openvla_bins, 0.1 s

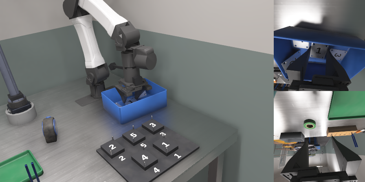R -481 190 500, 50 86 -9, 68 -32 66, 75. L -27 29 942, 10 91 40, 88 -27 40, 50. Camera 476, -8 -89 -45

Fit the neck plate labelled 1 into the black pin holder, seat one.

128 128 128 128 128 128 255 128 127 127 127 128 128 135
